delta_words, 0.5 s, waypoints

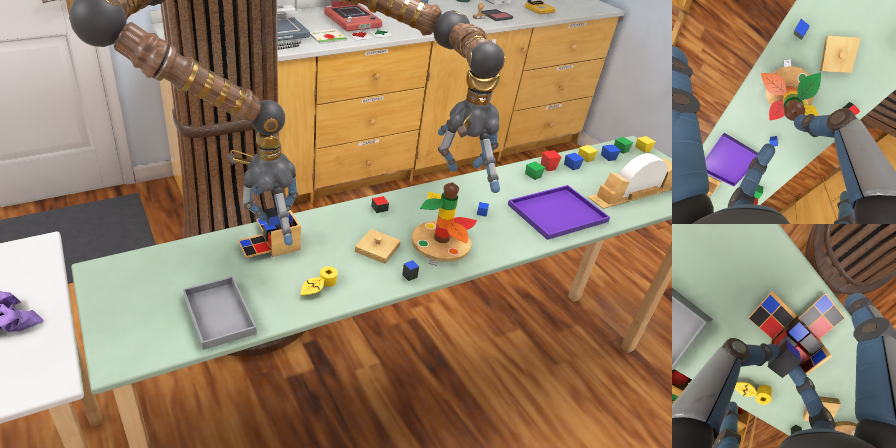R -131 955 1284, 1 100 0, 91 -1 41, 25, tips 0 -22 178, 116 0 177, 0 22 178, -128 0 172. L 373 814 1341, 0 100 -1, -95 0 -31, 47, tips 0 33 179, 146 0 157, 0 -33 178, -146 0 157. Base. Camera 1080, 3 61 79, 100 -4 0

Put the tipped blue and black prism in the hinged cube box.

R right 3 down 37 near 2 close 15t500506497i500500500m500490496r500500500 L right 0 close 1t500500500i500500500m500500500r500500500 B500500500
